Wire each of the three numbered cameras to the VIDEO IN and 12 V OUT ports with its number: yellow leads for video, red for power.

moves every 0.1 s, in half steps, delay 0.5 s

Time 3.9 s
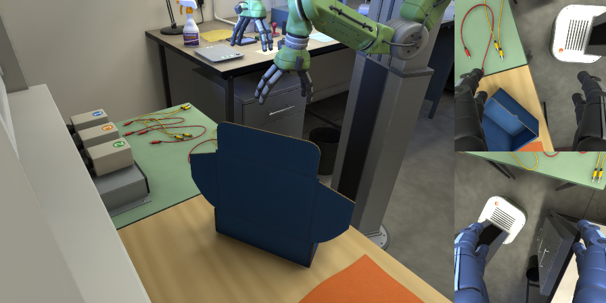C534 R519583546496599489425504566126t518426647i518574647m482574647r482426647e590552567 L538597462488599507596510526126t518574647i518426647m482426647r482574647e616561471

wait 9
R500500500500498500500 L498498499
R490500498502488501500t500506500i500494500m500494500r500506500 L487496494498498499500
R478498495505476502500t500512500i500489500m500489500r500511500 L472490485499498497500
R456498491509456504500t500511500i500489500m500489500r500511500e456498491 L445482471498494495500
R440498488512436508500t500509499i500490499m500490499r500510499 L422474454494488493500
R431498486514426508500t500506500i500489500m500489500r500511500 L414468433493482492500
R436498486513422510500t500505500i500489500m500489500r500511500 L424464415494478495500
R441496489511420509500t500505500i500488500m500488500r500512500 L455462396494470499500
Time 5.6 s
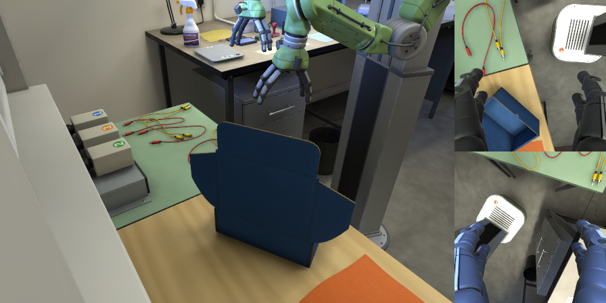C534 R517583545496600491419502559118t518433647i518567647m482567647r482433647e588551567 L535596460489599507596509527126t518574647i518426647m482426647r482574647e613560471

R449496492509420509500t500507500i500489497m500489497r500511497e456502486 L490464386492464503500
R457496494509420509500t500508500i500489493m500489493r500511493 L526468384492462507500
R460496495509420509500t500508500i500487486m500487486r500513486 L551474387491462511500
R461496498510420507500t500509497i500488487m500488487r500512487e471502491 L568480393490462513500e531498494
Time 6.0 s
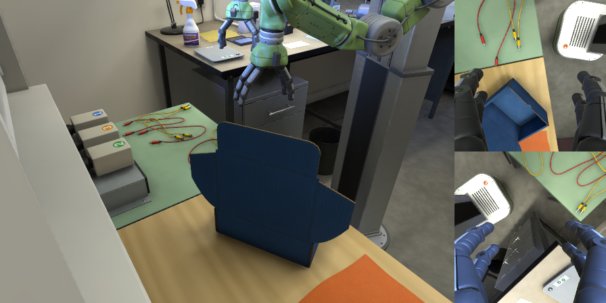C534 R503583543494600498401495512094t518443647i518553647m482553647r482447647e576549564 L518590447494600502592505538126t518574647i518426647m482426647r482574647e592555466

R463496499510420507500t500509493i500489491m500489491r500511491e475502493 L577484399491462511500e535500500
R467498500511420509500t500509490i500490497m500490497r500510497e482496496 L580484402489462510500e529506500
R471498502511422509500t500511487i500494499m500494499r500506499e488502497 L580486402487464509500e523512497
R472498503511422509500t500511491i500495500m500495500r500505500e489506500 L581486403487464509500e512504499
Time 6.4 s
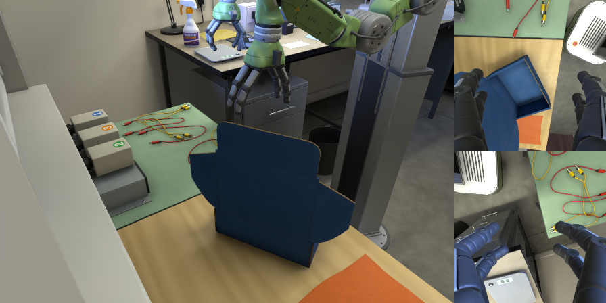C534 R492583542490599500411491455069t518452647i518537639m482537639r482463639e568548561 L520584423490599495579511561126t518574647i518426647m482426647r482574647e588553460

R476498504510422511500t500508495i500495500m500495500r500505500 L580486402487464509500
R480496504509424513500t500506499i500495500m500495500r500505500 L574486409488464508500
R483498503508430512500t500505500 L568488419489468506500
R488498503507446510500t500507500 L551490440491476505500
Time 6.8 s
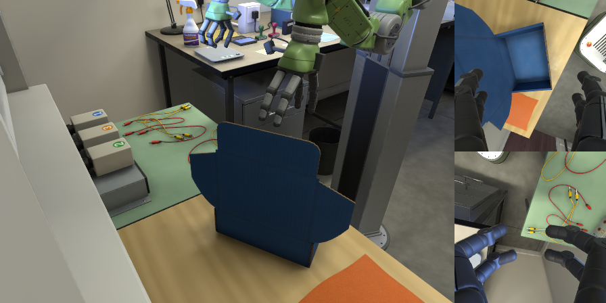C534 R485583541484599500452493413043t518466636i518525631m482525631r482475631e564548560 L536581401484598485559522578126t518574647i518426647m482426647r482574647e594554459

R493498506503464508500t500503499i500497499m500497499r500503499 L533494462493486501500
R498498504502482505500t500507496i500489495m500489495r500510495 L516496483496492500500
Rt500500499i500499500m500499500r500501500
Rt500501501i500503501m500503501r500497501
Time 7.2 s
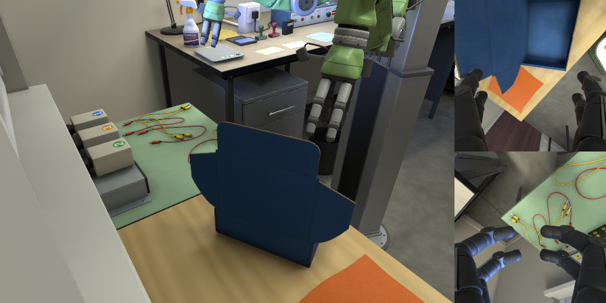C534 R479582542477597496505498400028t518475631i518520631m482520631r482480631e564549561 L550578381483595474536531588126t518574647i518426647m482426647r482574647e595555456

hold
Rr500497501
hold
hold
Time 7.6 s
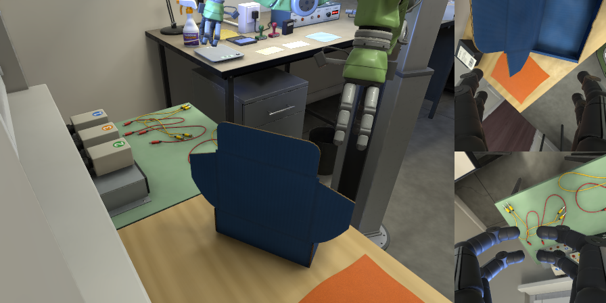C534 R478582542475597495522500402015t518482629i518513628m482513628r482486628e564549561 L555577375484594470529534589126t518574647i518426647m482426647r482574647e595556454

R503498503 L503498503
hold
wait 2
B503499504
B512498516
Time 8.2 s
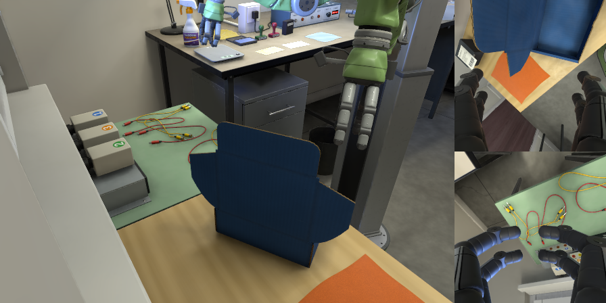C534 R478582542475597495522500402021t518481631i518518630m482518630r482481630e564549561 L555577376484594470529534589126t518574647i518426647m482426647r482574647e596556454

B524496533
B536494550
B545493561
B550493567
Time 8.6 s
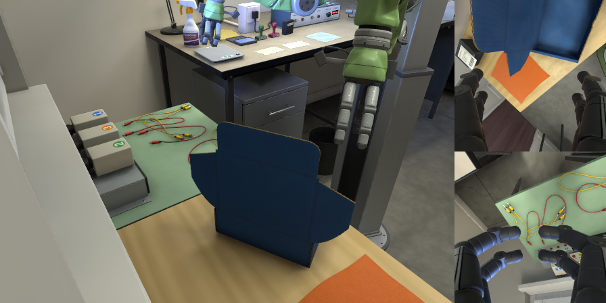C534 R478582542475597495522500402021t518481631i518518630m482518630r482481630e564549561 L555577376484594470529534589126t518574647i518426647m482426647r482574647e595556454

B550494567
B546494564
R509496500500500500500 B538495553
B528496539
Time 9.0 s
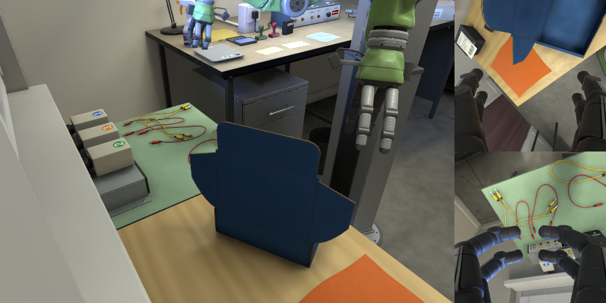C534 R464582524475596491534500406021t518481631i518518630m482518630r482481630e545549553 L562577369488594468517534592126t518574647i518426647m482426647r482574647e591556451

B515497522
hold
hold
hold
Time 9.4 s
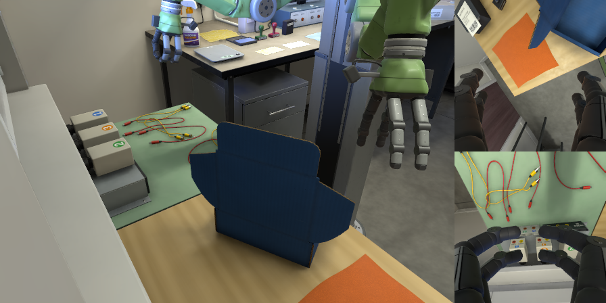C534 R444583493478597487551500414021t518481631i518518630m482518630r482481630e521549539 L569577359495594466500534594126t518574647i518426647m482426647r482574647e585556447

hold
hold
hold
hold
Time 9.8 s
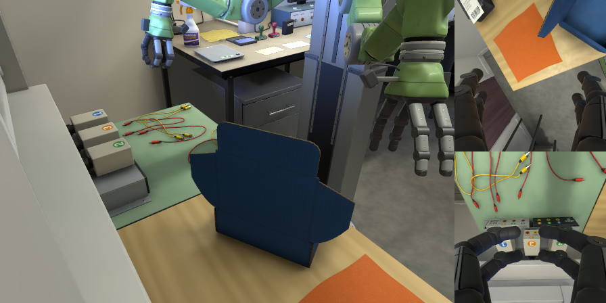C534 R443582487478597486554500416021t518481631i518518630m482518630r482481630e517549535 L573577358496594466496534594126t518574647i518426647m482426647r482574647e584556446

hold
hold
R503498503 L503498503
R501506503e498508499 L501506503e498508499
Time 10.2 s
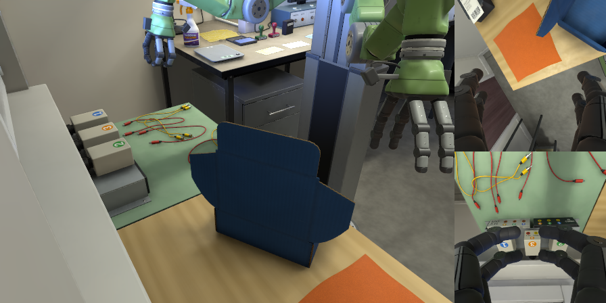C534 R443582487479597486554500416021t518481631i518518630m482518630r482481630e517549535 L572577358496594466497534594126t518574647i518426647m482426647r482574647e584556445

R499520502e498520499 L499520502e500520500
R500534500e500534500 L499534502e500534500
R500544500e500542500 L500544500e500542500
R501554503e502550501 L502552501e499550502
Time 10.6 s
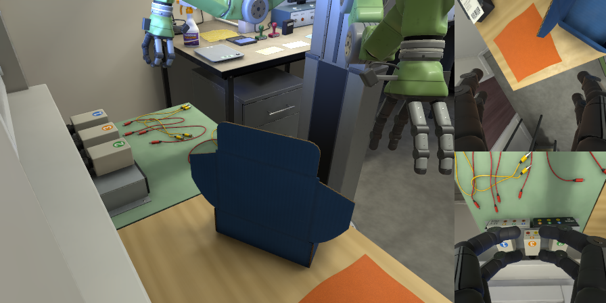C534 R443582487478597486554500416021t518481631i518518630m482518630r482481630e517549535 L573577358496594466496534594126t518574647i518426647m482426647r482574647e583556445

R503552503e502550501 L503550503e499550502
R503548503e500548500 L503548503e500548500
R501542503e498546499 L501542503e500546500
R501544503e498546499 L499542502e500546500
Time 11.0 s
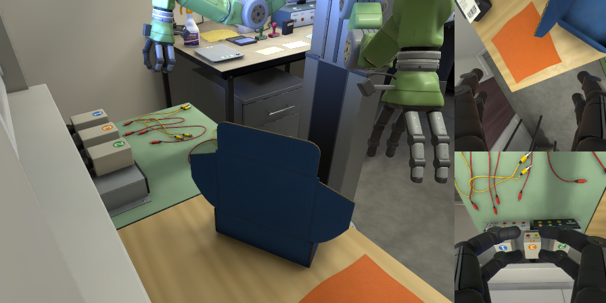C534 R443589487479597486554500416021t518481631i518518630m482518630r482481630e517556535 L572584358496594466497534594126t518574647i518426647m482426647r482574647e583563446

R501546503e500546500 L499544502e500546500
R502546501e500546500 L502546501e500546500
R502544501e498544499 L502544501e500544500
R501540503e498542499 L501540503e501542498
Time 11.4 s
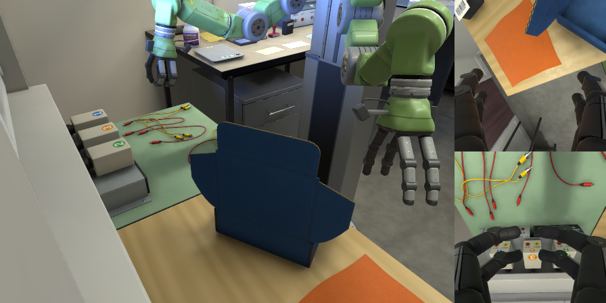C534 R443600487478597486554500416021t518481631i518518630m482518630r482481630e517566535 L572595358496594466496534594126t518574647i518426647m482426647r482574647e584573446

R501538503e498542499 L501538503e501542498
R501532503e496538498 L501530503e500538496
R501520503e496526498 L502518501e500526496
R500506500
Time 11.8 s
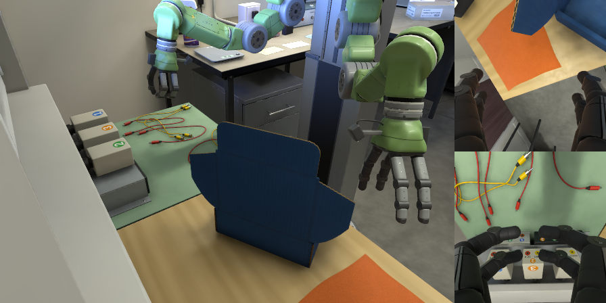C534 R443609487478597486554500416021t518481631i518518630m482518630r482481630e517576535 L572604358496594466496534594126t518574647i518426647m482426647r482574647e584582446

hold
L501500503
hold
R501500503
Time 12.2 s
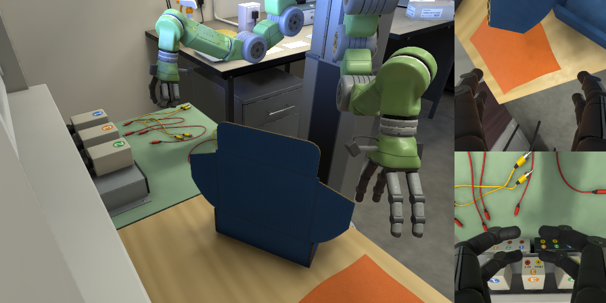C534 R443616487478597486554500416021t518481631i518518630m482518630r482481630e517583535 L572611358496594466497534594126t518574647i518426647m482426647r482574647e583590445

R504502502500496500500t500499500i500501500m500501500r500499500
R509506495501488498500e497508497
R516514483502472496500e498510495
R528526467503450499500e502508495
R536532455504432502500e510508498
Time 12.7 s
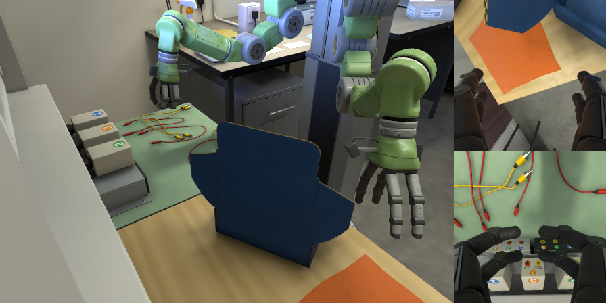C534 R443616487478597486554500416021t518481631i518518630m482518630r482481630e517583535 L572611358496594466496534594126t518574647i518426647m482426647r482574647e583590445

R544540447503420508500
R546542442503416512500
R550548439508416512500
R548552438514416508500
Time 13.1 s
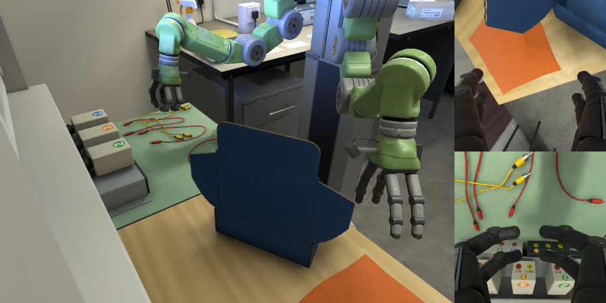C534 R446619483483597484570500429023t518480630i518519630m482519630r482480631e517585534 L572611358496594466496534594126t518574647i518426647m482426647r482574647e583591445

R545560435522414499500
R542566436529418494500
R540568441529426494500
R533562456523440497500
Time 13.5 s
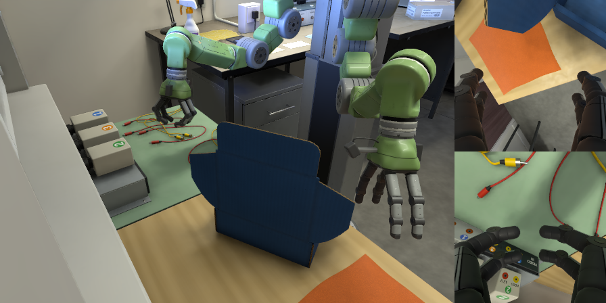C534 R455629471488597479598508481023t518480630i518519630m482519630r482480631e519587533 L572611358496594466496534594126t518574647i518426647m482426647r482574647e583591445

R520548476512466499500
R508532493503488499500
R503514503
R500502504497500501500
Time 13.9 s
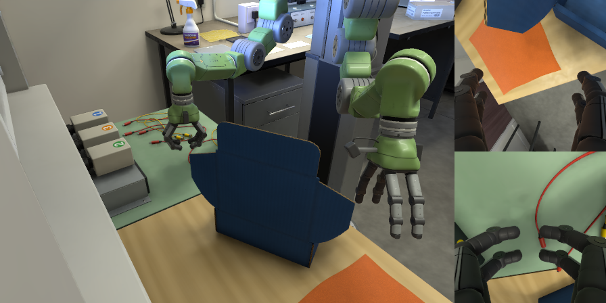C534 R465643457499600495591503540023t518480630i518519630m482519630r482480631e513585521 L572611358496594466496534594126t518574647i518426647m482426647r482574647e583591445

hold
hold
R503506503t500501500r500501500
R506512505500502500500t500505499i500494498m500494498r500506498
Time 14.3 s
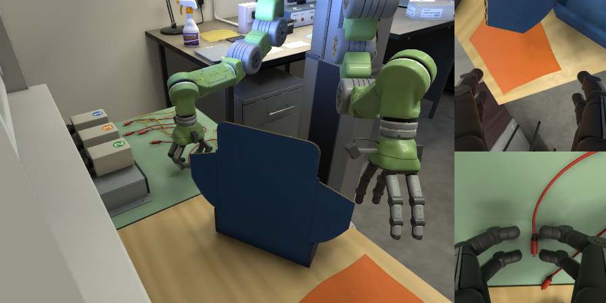C534 R467650454501600501584499554023t518480630i518519630m482519630r482480631e512586517 L572611358496594466496534594126t518574647i518426647m482426647r482574647e583591445

R506516507t500503500i500498500m500498500r500502500
R504514506t500504499i500494498m500494498r500506498
R501510503t500508496i500488494m500488494r500512494
Rt500499501i500501501m500501501r500499501
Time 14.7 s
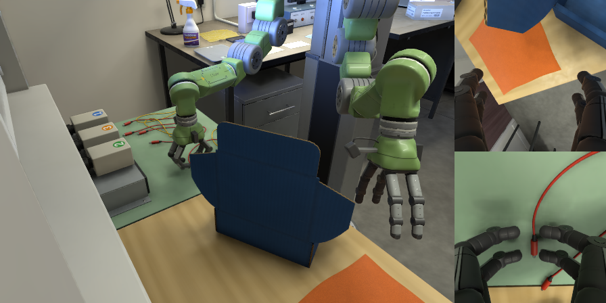C534 R467651454500600500584500554023t518480630i518519630m482519630r482481631e512586517 L572611358496594466496534594126t518574647i518426647m482426647r482574647e583591445

hold
Rm500508505r500493504
R501498503m500503502
Rr500499500
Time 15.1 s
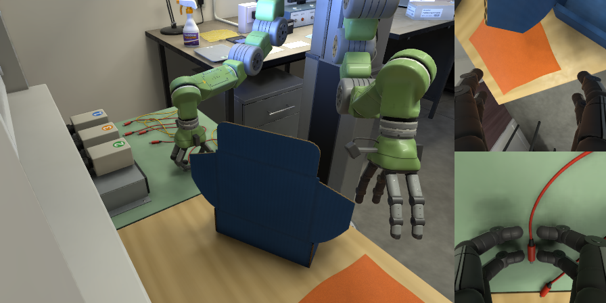C534 R468654455500600500584500554009t518487629i518512628m482512628r482488628e513588518 L572611358496594466496534594126t518574647i518426647m482426647r482574647e583591445

R501500503
R500502504
R500504504
R501506503
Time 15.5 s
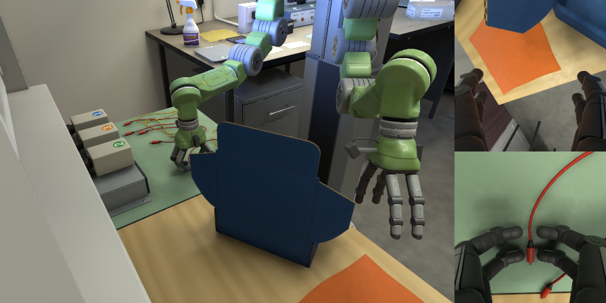C534 R468654455500600500584500554017t518483631i518516630m482517631r482483631e513588518 L572611358496594466496534594126t518574647i518426647m482426647r482574647e583591445

R501506503
R502504501
R501508503
R501510503
R501498503
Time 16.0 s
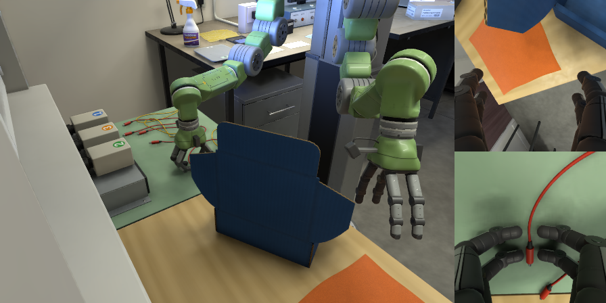C534 R468655455500600500584500554017t518483631i518516630m482517631r482483630e513588518 L572611358496594466496534594126t518574647i518426647m482426647r482574647e583591445

hold
hold
hold
hold
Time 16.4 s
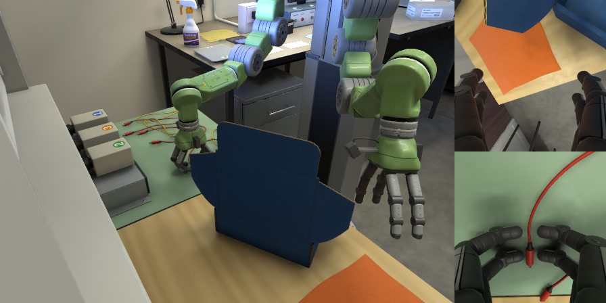C534 R468655455500600500584500554017t518484630i518517630m482517630r482483630e513588518 L572611358496594466496534594126t518574647i518426647m482426647r482574647e583591445

hold
R501502503t500505500i500495500m500495500r500505500
R499504502
Rt500505500i500495500m500495500r500505500
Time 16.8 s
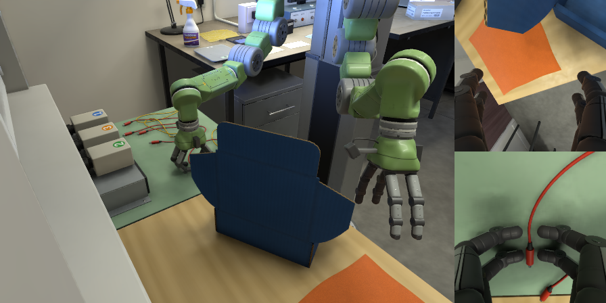C534 R468655455500600500584500554017t518483631i518517630m482517631r482483630e513588518 L572611357496594466496534594126t518574647i518426647m482426647r482574647e583591445

Rt500503500i500495500m500495500r500505500
Rt500503500i500495500m500500501r500499500
Rt500503500i500495500m500501500r500499500
Rt500504500i500495500
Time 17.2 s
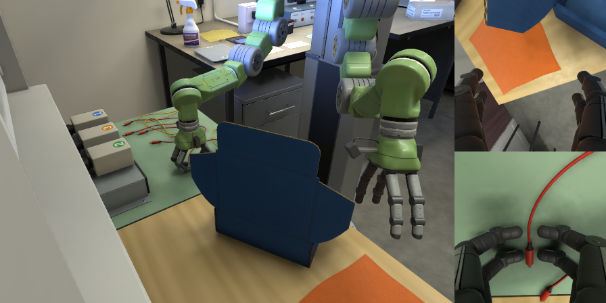C534 R468655455500600500584500554012t518486631i518515630m482515631r482485630e513588518 L572611358496594466496534594126t518574647i518426647m482426647r482574647e583591445

Rt500504500i500495500
Rt500504500i500495500
R503504503500500500500t500502500i500497500
Rt500507495i500488493m500488494r500512494
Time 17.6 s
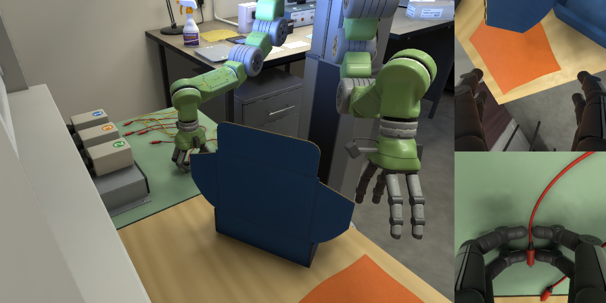C534 R468655455500600500584500554002t518490631i518509630m482512631r482487631e513588518 L572611358496594466496534594126t518574647i518426647m482426647r482574647e583591445

R503504503t500514489i500478483m500478486r500522486
R503500503t500520483i500471474m500472478r500528478
R503492503m500473479r500527479
R500480504500502500500
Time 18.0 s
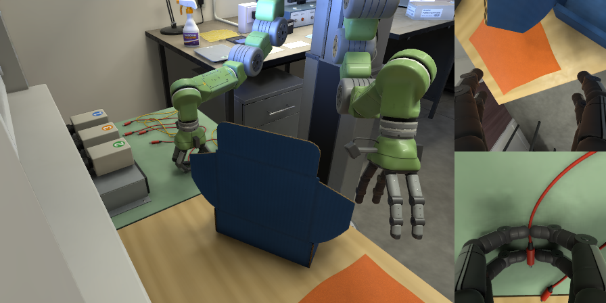C534 R468655455500600500584500554000t518492631i518507631m482513631r482487631e513588518 L572611358496594466496534594126t518574647i518426647m482426647r482574647e583591445

R492468507497508501500
R473460525492528507500i500471475
R454456543484552515500
R438462560478570519500
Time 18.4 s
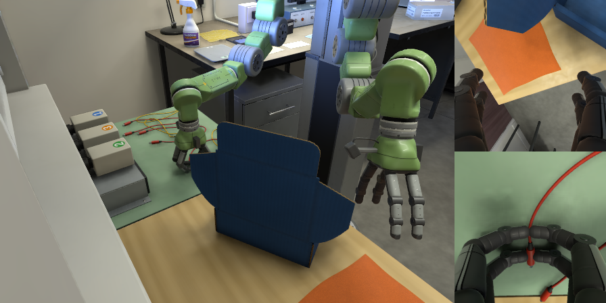C534 R468655455500600500584500554000t518493631i518506631m482510629r482490629e513588518 L572611358496594466496534594126t518574647i518426647m482426647r482574647e583591445

R430472567477580521500
R426482567484586517500
R425492565492586507500
R424504560504586495500
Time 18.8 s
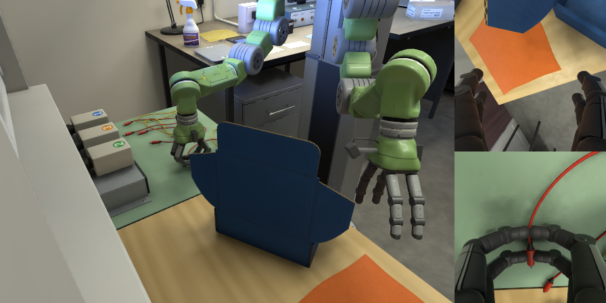C534 R464648458496600497591505541000t518493631i518506631m482510629r482490629e515588523 L572611357496594466496534594126t518574647i518426647m482426647r482574647e583591445

R423512559515586487500
R422514555517584486500
R425516549516578490500
R433518527510556493500
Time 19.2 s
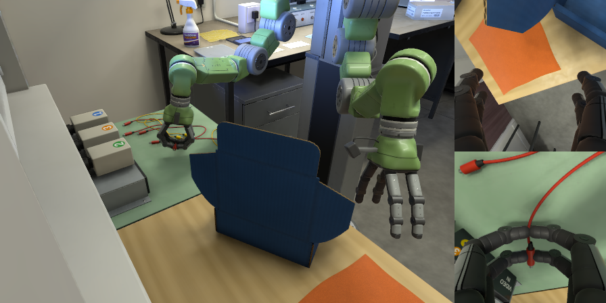C534 R449643471479597491597519483000t518493631i518506631m482510629r482490629e517592530 L572611358496594466496534594126t518574647i518426647m482426647r482574647e583591445

R444520503505530498500
R459518488
R474512486501502503500
R487506490
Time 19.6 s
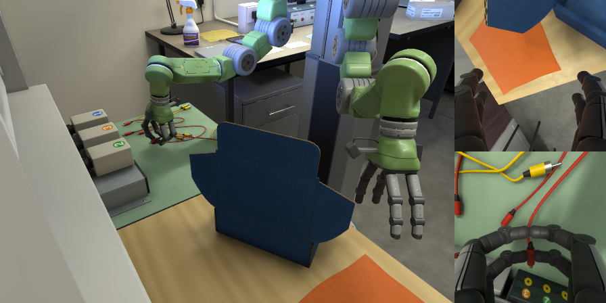C534 R433646484488599510570516431000t518493631i518506631m482510629r482490629e501588522 L572611357496594466497534594126t518574647i518426647m482426647r482574647e583591445

hold
hold
hold
hold
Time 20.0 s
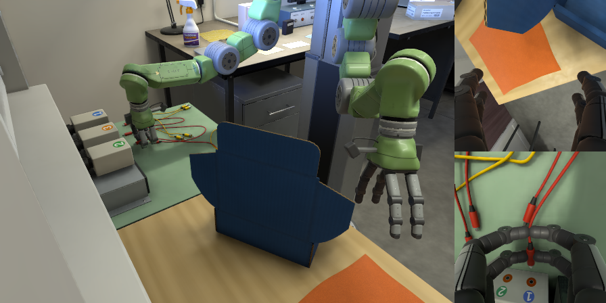C534 R422650485493598516555518419000t518493631i518506631m482510629r482490629e491585517 L572611358496594466496534594126t518574647i518426647m482426647r482574647e583591445

hold
hold
hold
hold
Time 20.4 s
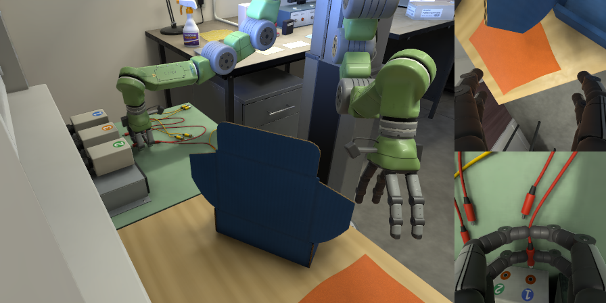C534 R421650484492598517555518418000t518493631i518506631m482510629r482490629e490585517 L572611358496594466496534594126t518574647i518426647m482426647r482574647e583591445

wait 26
R493498497497500501500
R483498490497502501500
R477498487
R477498487498502499500
R483500490
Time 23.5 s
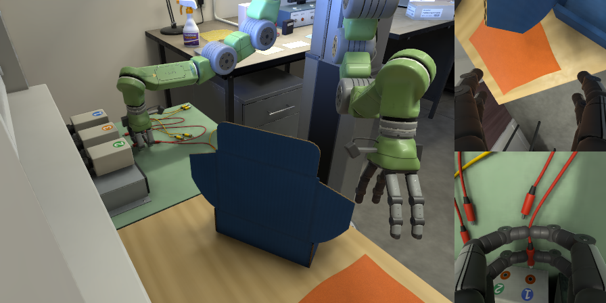C534 R421650484492598516555518419000t518493631i518506631m482510629r482490629e490585517 L572611358496594466496534594126t518574647i518426647m482426647r482574647e583591445

R489500495
R491500496499500502500
R489498495
R486496492
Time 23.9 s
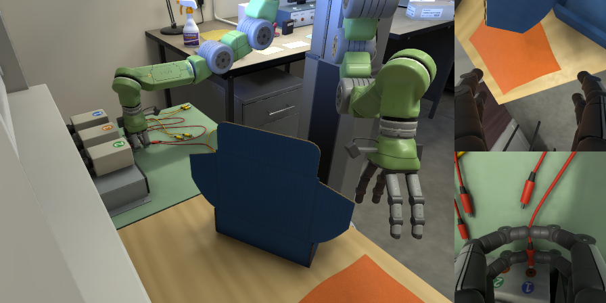C534 R417650481492598515554517418000t518493631i518506631m482510629r482490629e486583514 L572611358496594466496534594126t518574647i518426647m482426647r482574647e583591445

R483496490
R479496488
R477496487
hold
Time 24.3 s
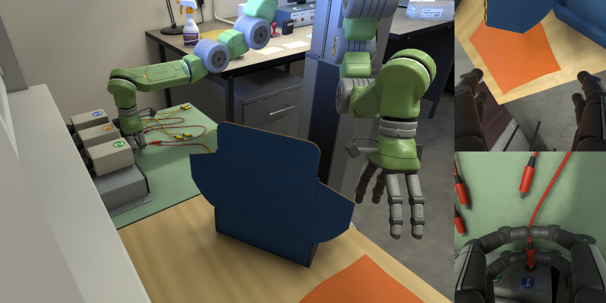C534 R415651480492599515554517417000t518493631i518506631m482510629r482490629e484582513 L572611358496594466496534594126t518574647i518426647m482426647r482574647e583591445

R484496493m500474480
R489496495
R494496499
R499496502
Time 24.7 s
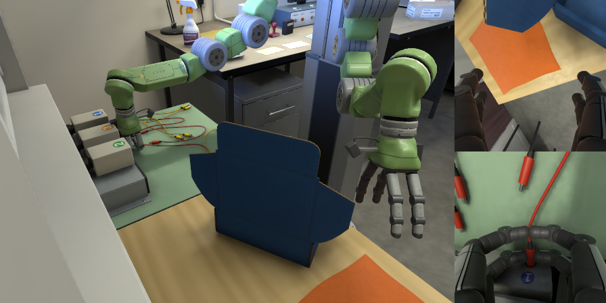C534 R413651479492599515554517417000t518493631i518506631m482510629r482490629e482580511 L573611358496594466496534594126t518574647i518426647m482426647r482574647e583591445

R503496503
R503496503
hold
hold
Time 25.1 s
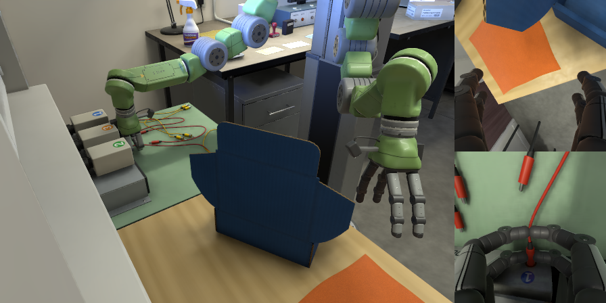C534 R414651479492599515554517417000t518493631i518506631m482510629r482490629e482581512 L573611358496594466496534594126t518574647i518426647m482426647r482574647e583591445

Rt500517487i500474479m500476483r500524483
Rt500506493i500488490m500488492r500512492
Rt500493499i500506498m500503500r500497500
Rt500488500i500514500m500509501r500491501
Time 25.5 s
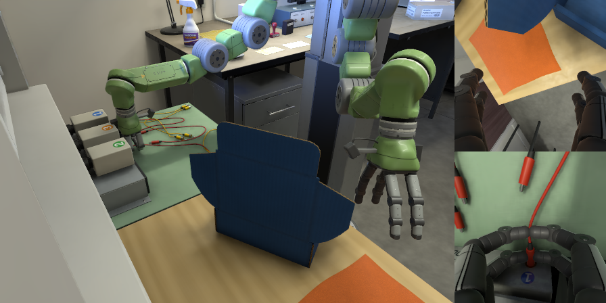C534 R414651479491599515554517418000t518493631i518506631m482510629r482490629e483582512 L572611357496594466496534594126t518574647i518426647m482426647r482574647e583591445

Rt500487501i500516501m500510501r500490501
Rt500493501i500510501r500492501
Rm500503501r500497501
Rt500501500i500500501
R504494502i500499500m500499500e500492500
